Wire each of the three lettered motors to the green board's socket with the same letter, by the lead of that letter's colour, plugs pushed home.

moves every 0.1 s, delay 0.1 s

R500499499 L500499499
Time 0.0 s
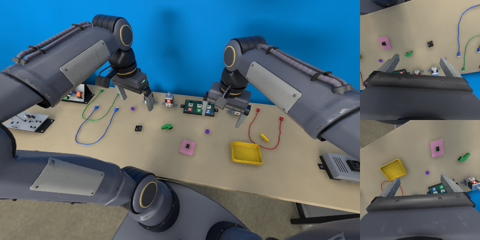C552 R533596322500600500411500546110e556533247 L458591336500600500411500546110e430536263

B500496503
B501487510
R502500498 B502474519
B503461528
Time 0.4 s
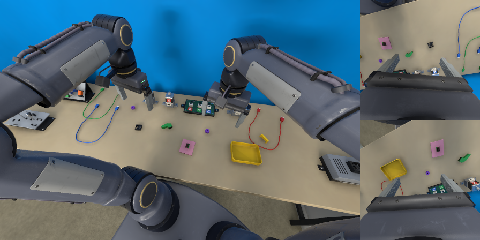C552 R534596322500600500411500546110e556533247 L459591336500600500411500546110e430536264

B504450535
R501499498 B505443541
L500500499 B506438545
B507437546
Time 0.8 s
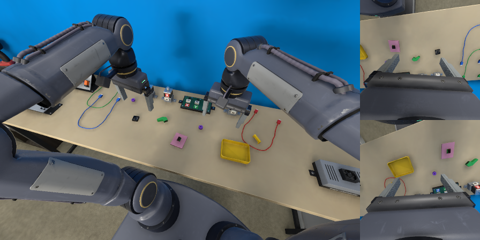C552 R534596322500600500411500546110e554533247 L459591336500600500411500546110e428536266

B507437546
B506442542
B505448537
B504458531
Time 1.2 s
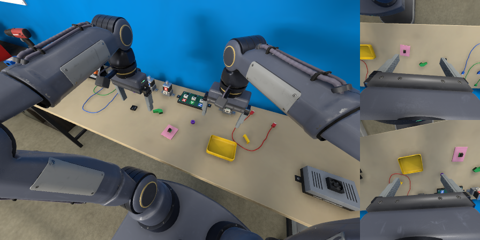C552 R533596322500600500411500546110e554533248 L458591336500600500411500546110e427536266

B502469523
B501482513
hold
hold
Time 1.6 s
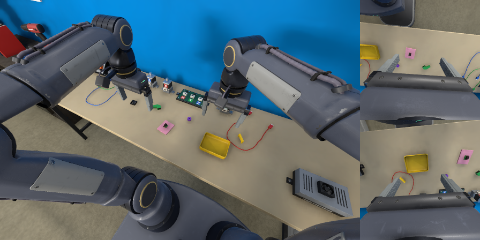C552 R533596322500600500411500546110e555533248 L458591336500600500411500546110e429536264

hold
hold
hold
hold
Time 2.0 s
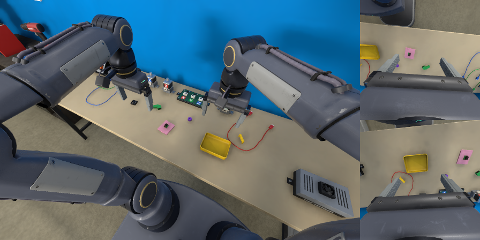C552 R533596322500600500411500546110e556533247 L458591336500600500411500546110e430536263

hold
R504499500501496499460 L506499500501501500460
R510499501502491498460 L514499503501501499460
R520500503504484496460 L527499507502502498460
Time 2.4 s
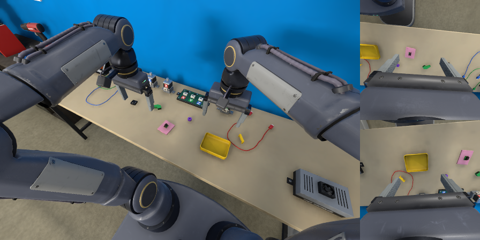C552 R534596322501600501409501542110e557533247 L460591337500600500411500547110e430536264

R529500504505476493500 L538499511503504497500
R535499505505471491460 L545499513503504497460
R539498506505469489460 L548499515503504496460
R540499506504469488460 L549500515504505496460
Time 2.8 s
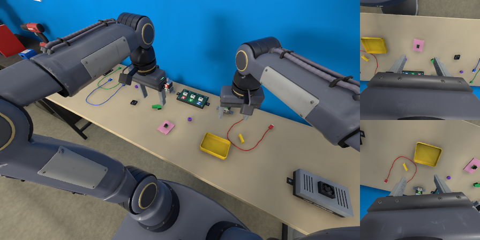C552 R547596324510599509401509508070e561532244 L476591342504600504414502551067e432535271

R538499505503469487464 L548499515504505496470
R538498505502469486500 L549499515504505496500
R538498506501469485500 L550499515504505496500
R538498507500469484500 L551499514505505496500
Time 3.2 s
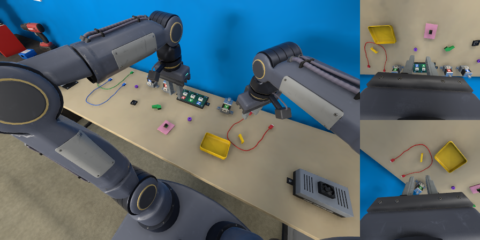C552 R563596327522595520411528465030e566532240 L497591349510599508418504557030e438534284

R536498507499470483500 L551499514505504496500
R534498507497470483500 L552499513504504496500
R533498508497471482500 L552499513504505496500
R533498508496472481500 L553499512505505496500
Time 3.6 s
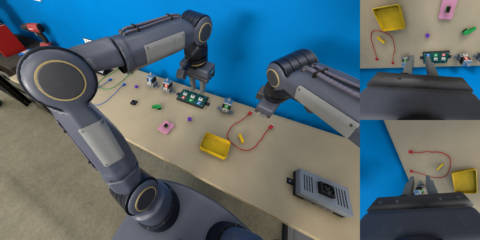C552 R578595331533589530444544430030e570532237 L519591355516598513422504563030e447535296

R532498508495473480500 L554499511505504496500
R531497510494473479500 L557499511505504496500
R530498510493474479500 L556500512505505497500
R529502510492475478500 L557503511505505497500
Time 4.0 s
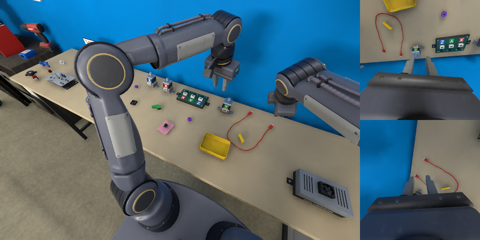C552 R592595335544581539490548413030e573533235 L542591360522596518427504568030e461538307

R528508511492476477500 L558509510504504497500
R527519511491477477500 L558522510505504496500
R526530511490478476500 L559536510505505496500
R524540512490480476500 L558546509505504497500
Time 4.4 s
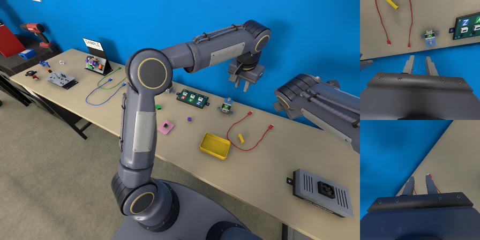C552 R604601340555570546535531412030e574533238 L567598365527594523431502573030e479545315

R522545511490481477500 L556552508505504497500
R516549509491485481500 L547555506504503497500
R509548507494490487500e491512539 L533553503503502498500
R503547504496494492500 L519552501
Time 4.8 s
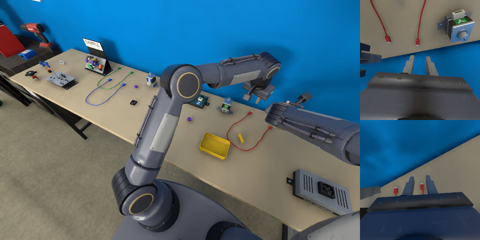C552 R612620345562559552562504421030e573536250 L589620368531591526435500576030e497556320

R499541502 L507546500501501499500
R498530500 L500533499
R498520499 L499522499
R499508499 L498510499
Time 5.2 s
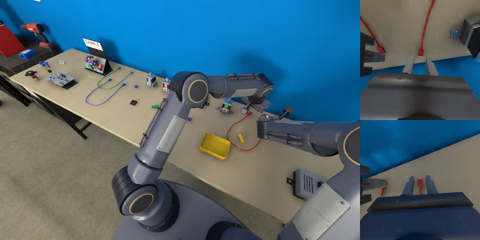C552 R613636346563558552564500423030e571542264 L593637368532591527436500577030e504563323

hold
hold
hold
hold
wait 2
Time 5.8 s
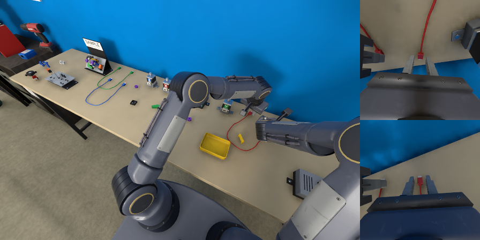C552 R613638346563558552564500423030e571543265 L592639368532591527436500577030e504563323

R499499499 L499498499
hold
hold
R499498499
hold
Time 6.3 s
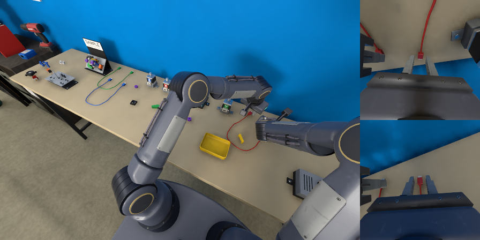C552 R613638346563558552564500423030e571543265 L592638368532591527436500577030e504563323

R499499499 L499500499
R500502501 L500502500
R501505502 L501505502
R502509502 L501508503500499499500
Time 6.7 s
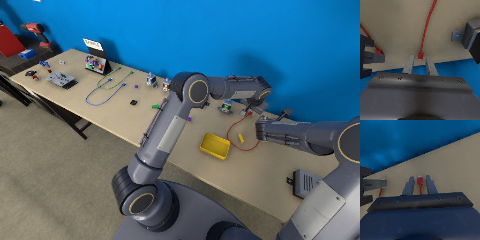C552 R613638346563558552564500423030e571543266 L593639368532591527436500577030e504564323

R502510502501500500500 L501510503
R501508501 L501509501
R500505500 L500506500
hold
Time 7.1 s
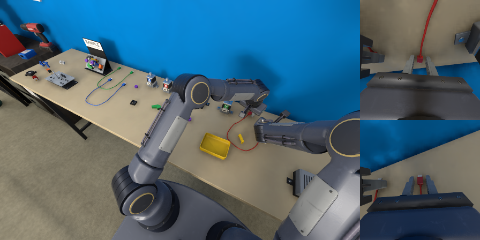C552 R614642347563557553564500423030e571545269 L593643369533591527436500576030e505566324

hold
R499500499
R499500499500500500470 L499501499500500500470
hold
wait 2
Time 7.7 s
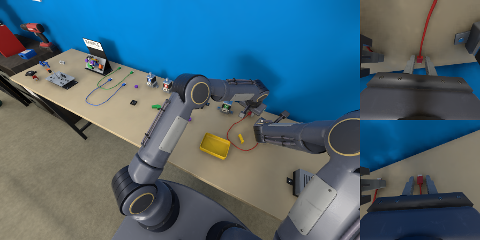C552 R614642347563557553564500423030e572546269 L593643370533590528435500576020e505566324

hold
hold
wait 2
R499493500 L501494498
R499485499 L500486497
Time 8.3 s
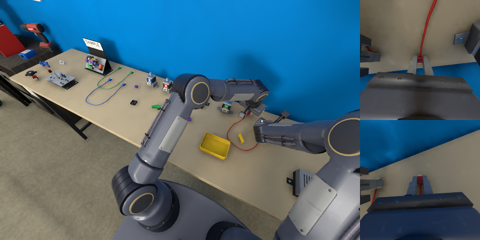C552 R614642347563557553564500423015e572546269 L593643370533590528435500576015e505566324

R497470494501501501500 L497470493
R492458487502502502500 L493457486500499500500e487481492
R487449475507507508500 L486448475500498500500
R483446464513512515500 L480446465500497501500
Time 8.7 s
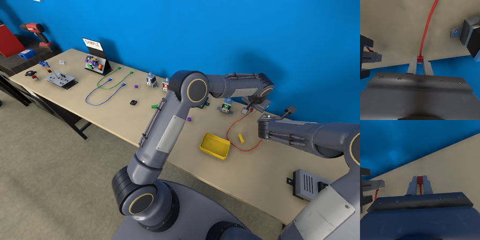C552 R612631344562557553563502423015e571540260 L592632366533590527435500576015e502560321

R485444455518518522500 L475443457500496501500
R491446452522523527500 L472445455500494501500
R503449456523526530500 L471449461500494500500
R516457464522526530500 L474456470499494500500
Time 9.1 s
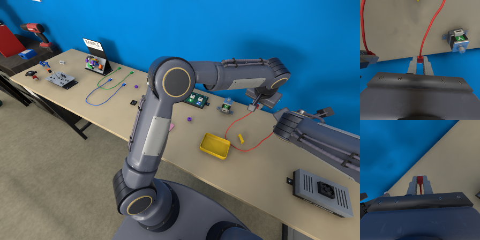C552 R607608327558562553537538415015e575532228 L583609350531590530431500572015e490545311

R526468476521527530500 L480468483499494500500
R532480484520528530500 L485480492500494501500
R529491491517524525500 L489491498500495501500
R522497494513518518500 L492496499500496500500
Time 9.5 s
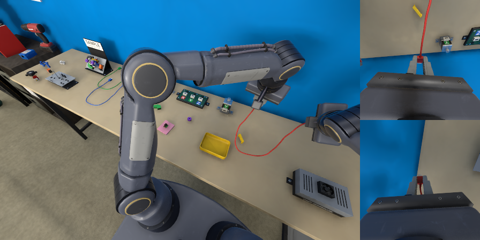C552 R616595316549569553481568429015e578534210 L574595342528591532425500566015e482539304

R513499496507511511500 L495499499500497500500
R505499498503505505500
hold
hold
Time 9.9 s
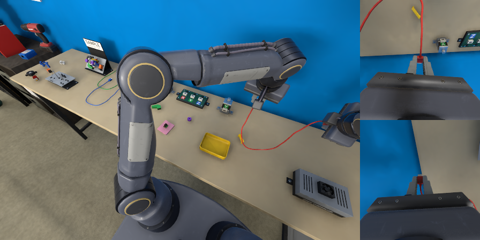C552 R623594315546572553456570443015e578535209 L572594342526591533422500562015e481538303

L498499499
hold
hold
hold
